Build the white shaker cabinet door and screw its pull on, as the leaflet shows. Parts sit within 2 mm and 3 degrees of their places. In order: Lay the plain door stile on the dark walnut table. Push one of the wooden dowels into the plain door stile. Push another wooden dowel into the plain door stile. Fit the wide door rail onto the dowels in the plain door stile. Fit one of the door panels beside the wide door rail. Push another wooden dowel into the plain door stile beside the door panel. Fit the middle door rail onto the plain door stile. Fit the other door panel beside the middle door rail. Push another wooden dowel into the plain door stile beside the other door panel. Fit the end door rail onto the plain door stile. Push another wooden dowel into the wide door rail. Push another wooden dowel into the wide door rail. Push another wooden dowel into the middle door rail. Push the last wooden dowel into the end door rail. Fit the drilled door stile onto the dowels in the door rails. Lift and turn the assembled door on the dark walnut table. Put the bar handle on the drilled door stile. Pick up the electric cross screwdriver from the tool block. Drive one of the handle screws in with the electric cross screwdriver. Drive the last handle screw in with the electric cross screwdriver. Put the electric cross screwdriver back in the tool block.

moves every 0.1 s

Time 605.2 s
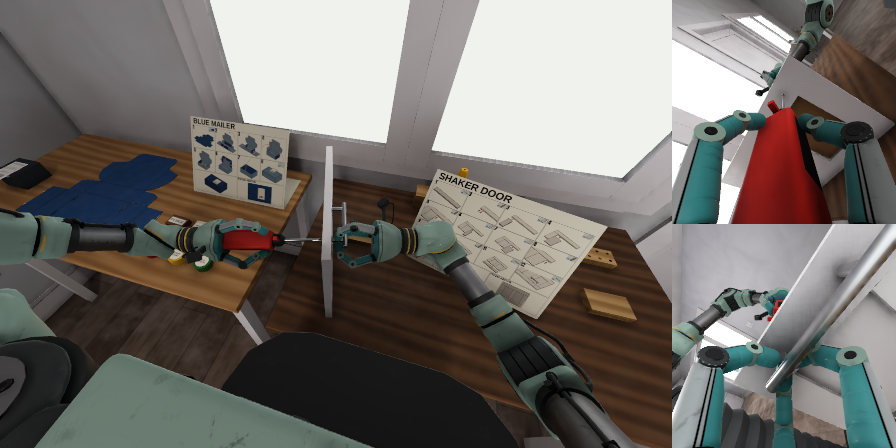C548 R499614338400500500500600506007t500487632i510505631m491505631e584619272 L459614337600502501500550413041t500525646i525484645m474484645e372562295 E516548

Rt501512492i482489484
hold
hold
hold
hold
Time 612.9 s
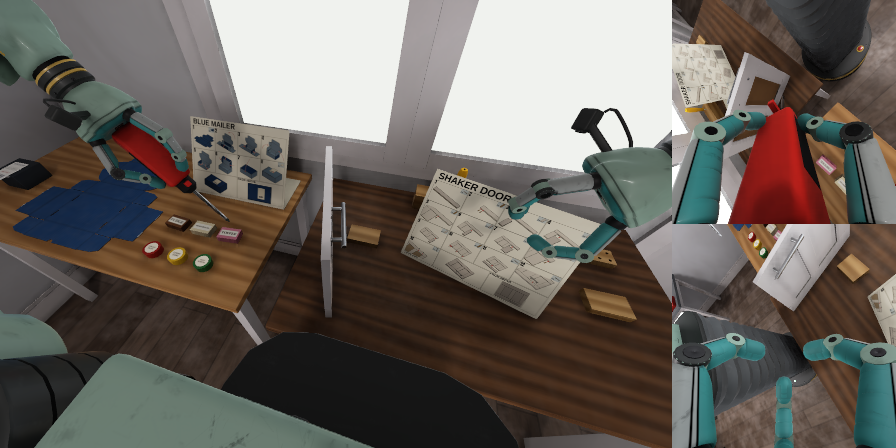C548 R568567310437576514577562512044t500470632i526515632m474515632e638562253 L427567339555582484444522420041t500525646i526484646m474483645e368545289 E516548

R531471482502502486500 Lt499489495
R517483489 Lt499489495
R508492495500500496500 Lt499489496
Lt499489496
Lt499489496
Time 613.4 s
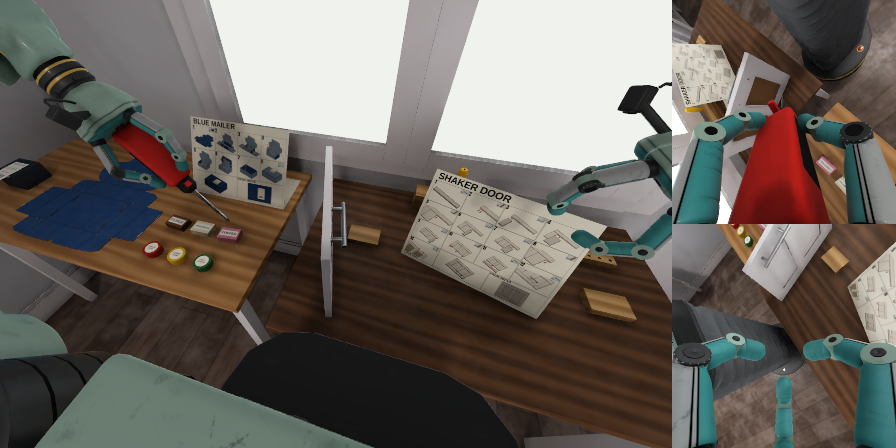C548 R574562307444582516583554511044t500470632i526515632m474515632e640553249 L427567339555582484444522420041t500525646i526484646m474483645e368545289 E516548

Lt499489495
Lt499489495
Lt499489495
R501500498 Lt499489495
L500498498t499489495
Lt499489496
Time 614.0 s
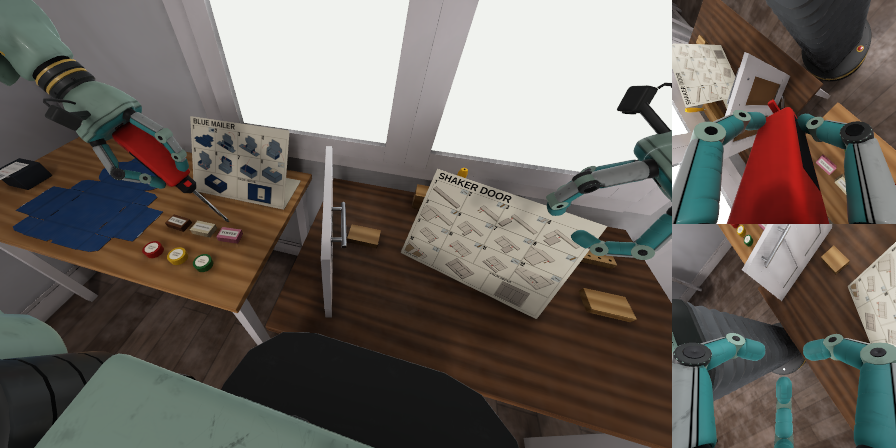C548 R574562307445582516583554511044t500470632i526515632m474515632e640553250 L427567339555582484444522420041t500525645i526484646m474483645e368545289 E516548

Lt499489496i468509484
Lt499489496
L501498498t499489495
Lt499489496
Lt499489496 B500500499
Lt499489496 B501496494
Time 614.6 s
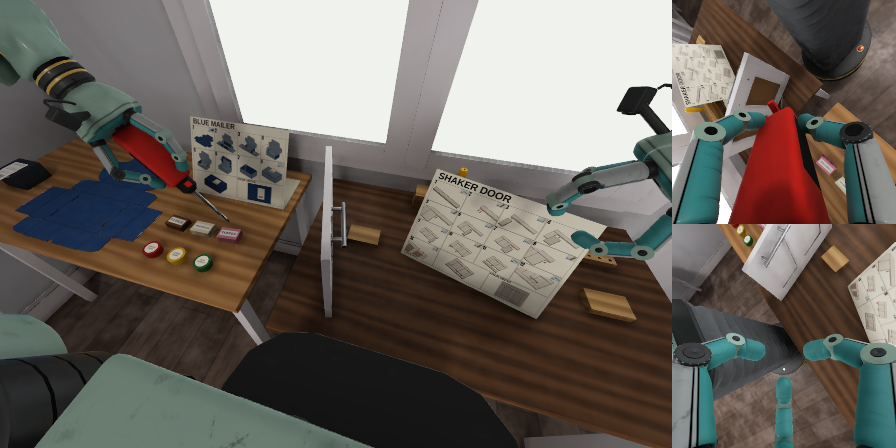C548 R574562307445582516583554511044t500470632i526515632m474515632e640553250 L427567339555582484444522420041t500525646i526484646m474483645e368546289 E516548

Lt499489495 B502490483
Lt499489495 B503482469
Lt499489495 B504475456
Lt499489496 B505468445
Lt499489496 B506462435
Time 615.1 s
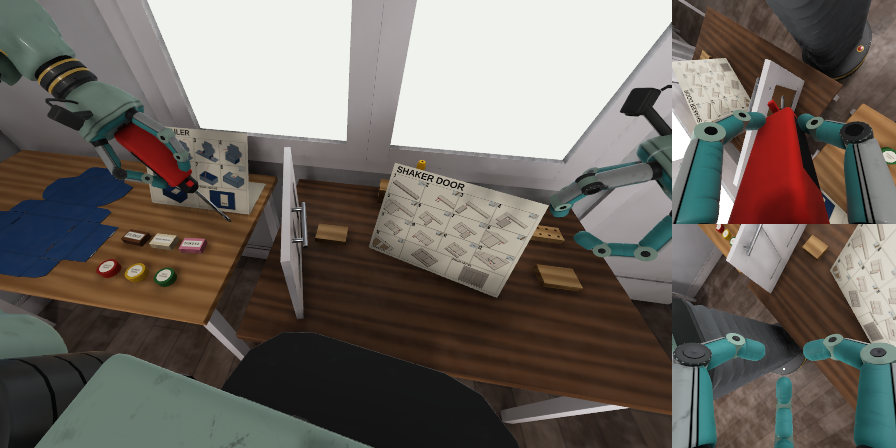C548 R576562307445582516583554511044t500470632i526515632m474515632e639553252 L429567339555582484444522420041t500525645i525484646m474483645e366545286 E516548

Lt499489496 B506457427
Lt499489495 B506454422
Lt499489495 B506453419
Lt499489495 B506452417
Lt499489496 B506453418
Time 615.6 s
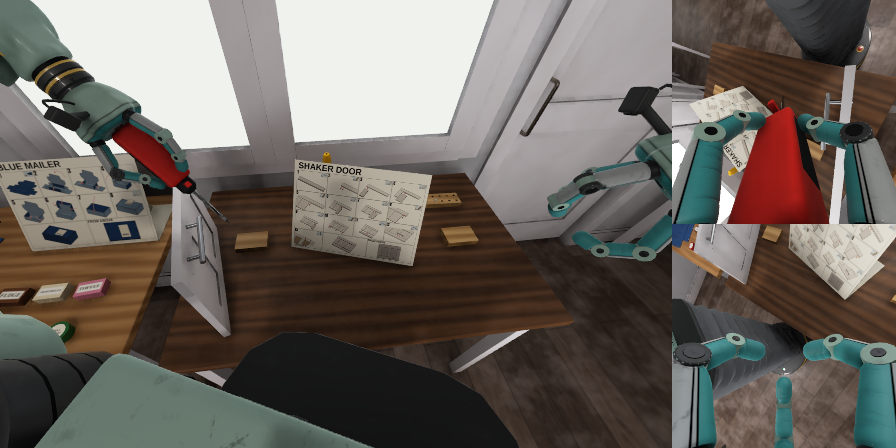C548 R575562307444582516583554511044t500470632i526515632m474515632e640553248 L427567339555582484444522420041t500525645i525483646m474483645e368546288 E516548

Lt499489496 B506455422
R500499498 Lt499489496 B506458428
Lt499489495 B505463436
Lt499489495 B504469446
Lt499489495 B504475458
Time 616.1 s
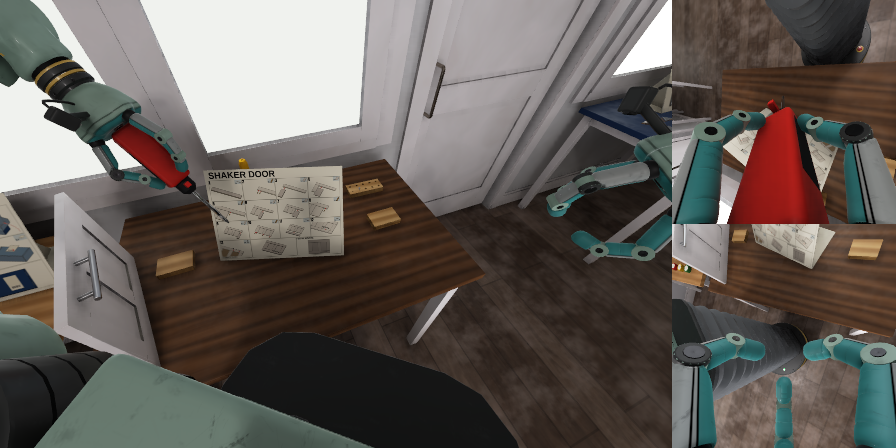C548 R574562307444581516583555512044t500470632i526515632m474515632e636553251 L427567339554582484444522420041t500525645i525483646m474483645e364546286 E516548

Lt499489496m532509485 B503482470
Lt499490496 B502491483
Lt499490496 B502497491
Lt499489496m533509484 B507499489
Lt499489496 B515498477
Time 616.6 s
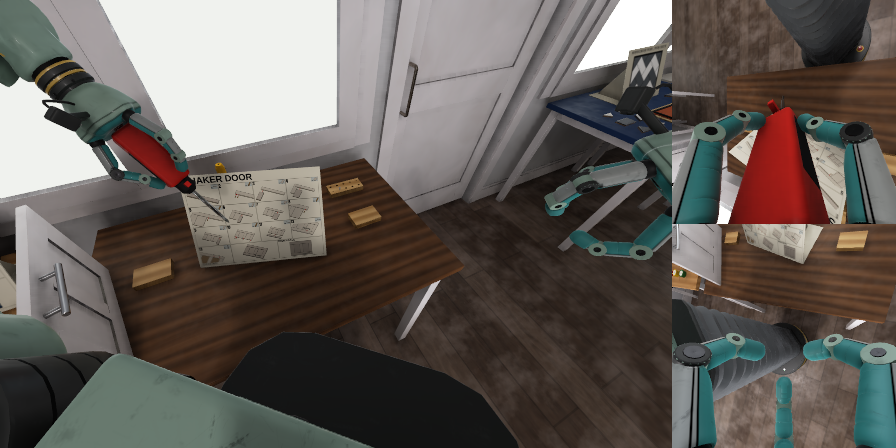C548 R574562307445582516583554512044t500470632i526515632m474515632e640553251 L427567339555582484444522420041t500525646i525483646m474483645e368546288 E516548

Lt499489495 B524496463
Lt499489495 B531493450
Lt499489495 B538491440
Lt499490495 B543490431
Lt499490496 B547489425
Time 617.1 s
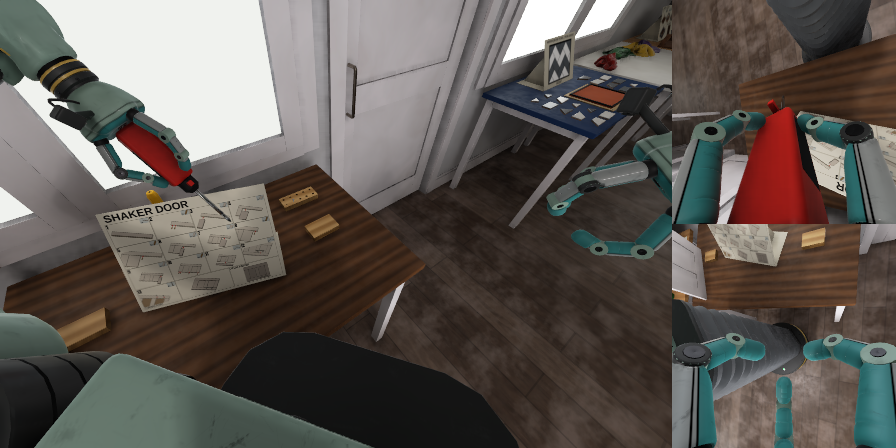C548 R575562308444582516583554511044t500470632i526515632m474515632e638553251 L428567340555582484444522420041t500525645i525483646m474483645e366545284 E516548

Lt499490496 B549488420
Lt499490496 B550487418
Lt499490496 B550487418
Lt499490496 B548488421
Lt499490496 B546489425
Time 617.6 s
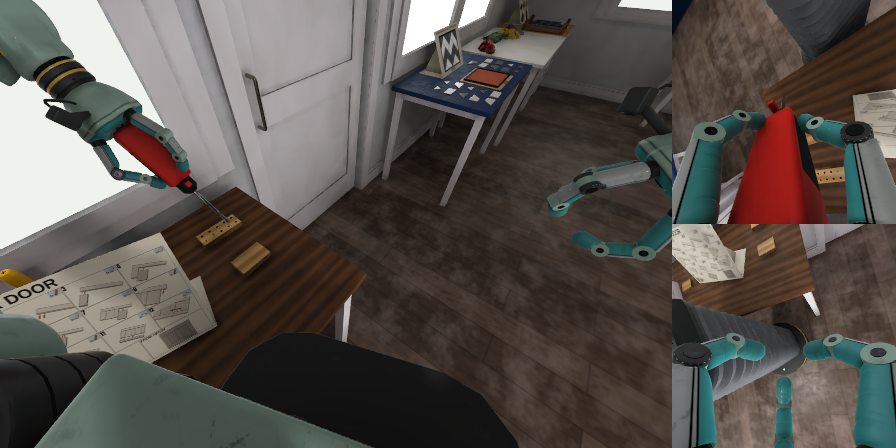C548 R575562307445582516583554511044t500470632i526515632m474515632e638553250 L428567339555582484444522420041t500525645i525483646m474483645e365545283 E516548

Lt499490496 B542490432
Lt499490496 B536492442
Lt499490496 B529494453
Lt499490496 B522496465
Lt499490496 B514497478
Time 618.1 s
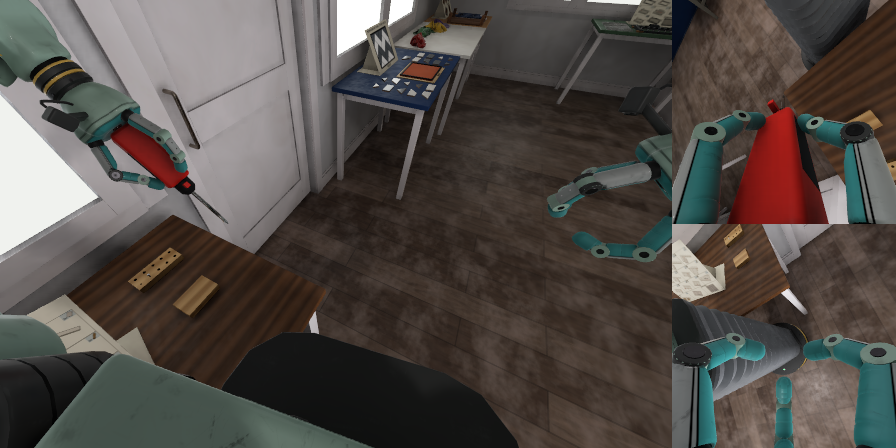C548 R574562306444582516583554511044t500470632i526515632m474515632e639553248 L427567338555582484444522420041t500525645i525483646m474483645e367546287 E516548

Lt499490496 B505499491
Lt499490496
Lt499490496
Lt499490496i468510484
Lt499490496
